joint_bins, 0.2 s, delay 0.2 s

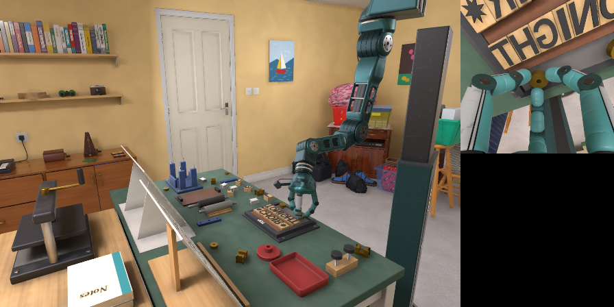R joints -71 8 82 25 -58 140, 176 395 38, -1 0 -100, 23 -97 0, 23, tips 0 -19 151, 19 11 152, -16 9 151. Torso joints 840. Base. Camera -231 1276 526, 62 -74 -26, -77 -64 -3

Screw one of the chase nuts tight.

131 131 125 141 118 103 44 128 128 128 128 128 128 128 128 128 128 128 128 128
